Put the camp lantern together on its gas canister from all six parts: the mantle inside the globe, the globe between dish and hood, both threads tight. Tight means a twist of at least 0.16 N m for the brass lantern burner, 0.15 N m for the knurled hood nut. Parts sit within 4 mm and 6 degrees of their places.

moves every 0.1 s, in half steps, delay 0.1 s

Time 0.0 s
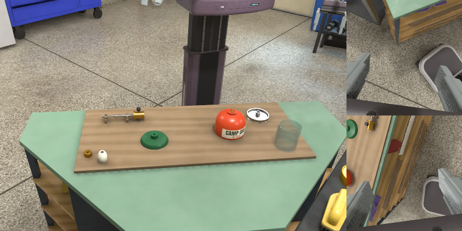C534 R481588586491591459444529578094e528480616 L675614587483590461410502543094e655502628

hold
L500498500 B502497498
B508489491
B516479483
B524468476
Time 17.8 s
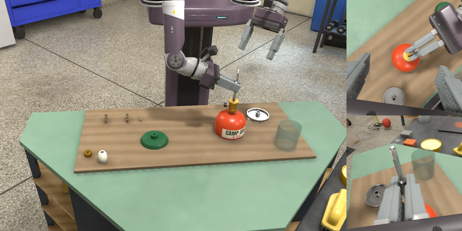C534 R560628483592537491490500400009e501543516 L570598485464587465430500571094e585496551

hold
hold
hold
R498498501500500500521 L494504500506494495460
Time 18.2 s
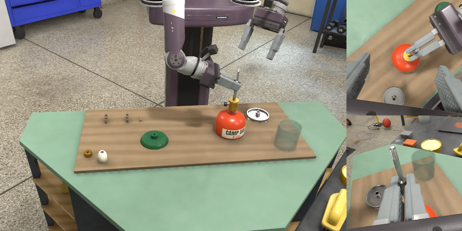C534 R560627483592537491490500400009e501542517 L570598486464587465430500571094e585496551

L489512499513490491460
L483518499519486486460
L479520497522482483472
L478520496522480483500
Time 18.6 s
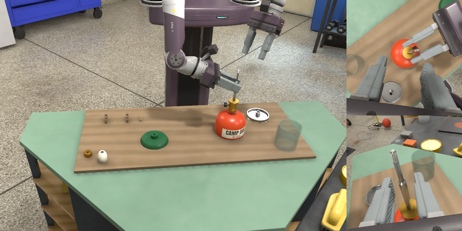C534 R560627483592537491490500400030e501542517 L568600485472592471425498566049e582496548

R495498504 L477520498524480482500
R476490505 L477524498524480482500
R449482505 L480528499523478480500
R422482499501502504500 L480540499523480480500
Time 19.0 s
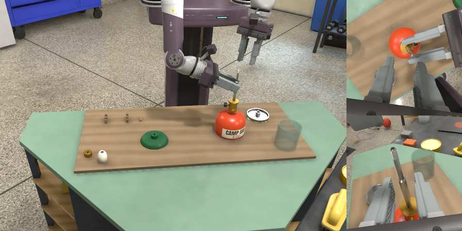C534 R556626483592537490490499401030e497540517 L562606484489599488415497553030e573501538

R406490489504508507500 L480552499520482483500
R401508475508512512500 L487562501512488490500
R403522462510516518500 L496566501505494496500
R405530455510520521500 L500562503
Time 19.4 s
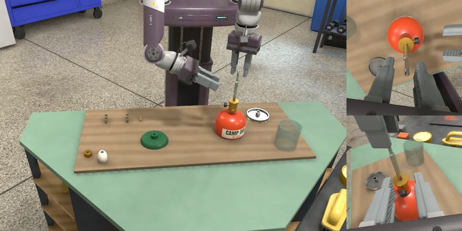C534 R539625480590542487485502401030e487537517 L559617483500600499410500543030e568509531

R407532454508520522500 L503550503498500501470
R405534455510520521500 L503528503
R404532454510522521500 L501508504
R403532455510522523500 L501500504
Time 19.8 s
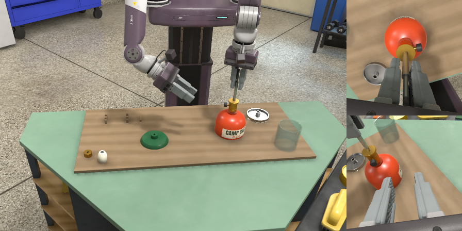C534 R518632470580556478470506405030e477539515 L559628483500600500409500542010e567516527

R405532455510520523515
R405534455510520523500
R404532454508522522500 L504500502500508500500
R404532454508522522500 L504500502500546500500
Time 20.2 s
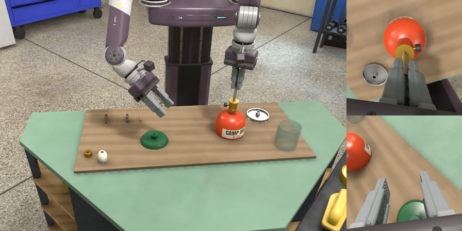C534 R497639460567569472456507411045e469542514 L558628483500600500410500543009e568516527

R403532455510522523500 L504500502499588498500
R403530455510522523500 L503500503499606498500
R403530455508522522500 L503502503500610500500
R404530456508522522500 L503502500501610502500
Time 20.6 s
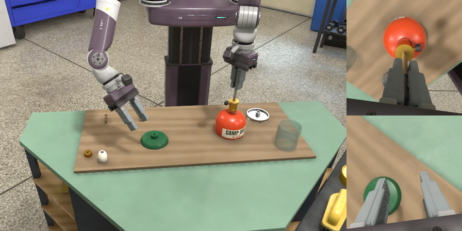C534 R476646451552580469442506419045e462548512 L559628483500600500444500583009e567516527

R404530456508522522500 L503504500500612500500
R413532461507520520500 L503504500500612500500
R427534468507518518500 L503504500500612500500
R455536478503512513500 L503504500500610500500
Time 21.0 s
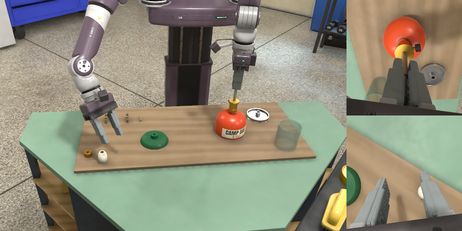C534 R454654441534589469429502430045e456562510 L559628483500600500534500594009e568517527

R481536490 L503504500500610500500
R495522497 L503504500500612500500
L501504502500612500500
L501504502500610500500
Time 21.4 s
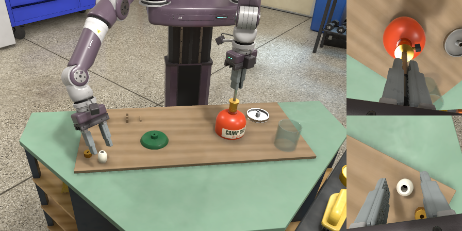C534 R450660439529590469426500432045e456569510 L559628483500600500588500548009e568517527

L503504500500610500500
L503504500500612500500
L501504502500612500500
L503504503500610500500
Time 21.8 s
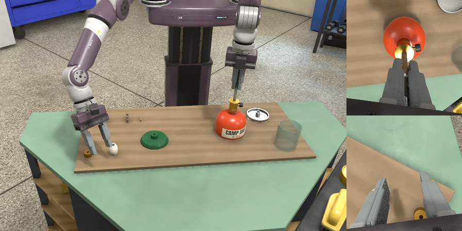C534 R450660439529590468426500433045e456569510 L559628483500600500591500458009e568517527

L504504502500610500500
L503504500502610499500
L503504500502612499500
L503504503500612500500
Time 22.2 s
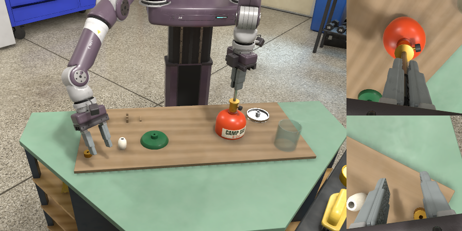C534 R450660439529590468426500433045e456569510 L559628483500600500540500408009e568517527

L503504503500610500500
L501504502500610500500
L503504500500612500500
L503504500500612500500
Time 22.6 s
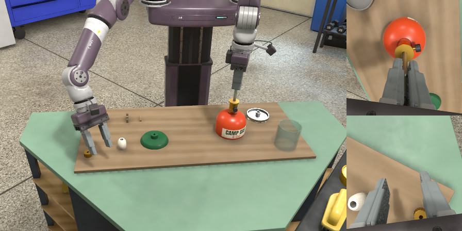C534 R450660439529590468426500433045e456569510 L559628483500600500460500409009e568517527

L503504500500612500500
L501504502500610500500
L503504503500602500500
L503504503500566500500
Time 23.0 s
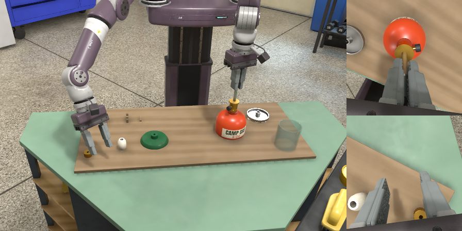C534 R450660439529590468426500433045e456569510 L559628483500600500405500468009e567517527

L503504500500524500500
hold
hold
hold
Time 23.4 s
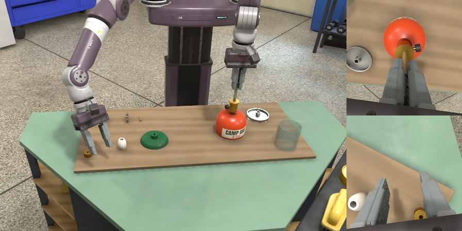C534 R450660439529590468426500433045e456569510 L559628483500600500400500497009e568517527

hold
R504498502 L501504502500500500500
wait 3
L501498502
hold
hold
